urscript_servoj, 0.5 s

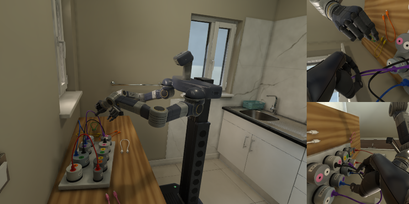R joints 51 70 -75 93 98 -53 -89, 563 -97 1047, 68 22 -70, -26 96 5, 18, tips 15 23 125, 15 70 125, 7 43 74, -10 40 66, -21 39 60. L joints 21 90 -82 66 110 -42 -86, 658 -39 1103, 70 -22 -68, 27 96 -4, 0, tips 18 -39 107, 19 -53 109, 6 -45 62, -10 -43 56, -22 -42 51. Torso joints 596. Base. Camera 641 1100 1504, -31 -92 -26, -95 30 6
servoj([0.8839, 1.2250, -1.3007, 1.6318, 1.7051, -0.9324, -1.5448]) # right
rq_move(206) # right
set_thumb([0.015, 0.023, 0.125]) # right
set_index([0.015, 0.070, 0.125]) # right
set_middle([0.007, 0.043, 0.074]) # right
set_ring([-0.010, 0.040, 0.066]) # right
set_little([-0.021, 0.039, 0.060]) # right
servoj([0.3712, 1.5721, -1.4384, 1.1525, 1.9192, -0.7276, -1.5092]) # left
rq_move(255) # left
set_thumb([0.018, -0.039, 0.107]) # left
set_index([0.019, -0.053, 0.109]) # left
set_middle([0.006, -0.045, 0.062]) # left
set_ring([-0.010, -0.043, 0.056]) # left
set_little([-0.022, -0.042, 0.051]) # left
set_torso([0.596])
set_base([0.000, 0.000, 0.0000])

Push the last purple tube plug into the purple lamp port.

servoj([0.7511, 1.2949, -1.2304, 1.3863, 1.9681, -1.2233, -1.6196]) # right
set_thumb([0.015, 0.023, 0.124]) # right
set_index([0.015, 0.070, 0.126]) # right
set_little([-0.021, 0.039, 0.059]) # right
servoj([0.2436, 1.7634, -1.6956, 1.1554, 1.6791, -0.6252, -0.8027]) # left
set_thumb([0.022, -0.066, 0.086]) # left
set_index([0.025, -0.028, 0.087]) # left
set_middle([0.007, -0.044, 0.063]) # left
set_ring([-0.011, -0.043, 0.056]) # left
set_base([0.000, 0.000, -0.0004])
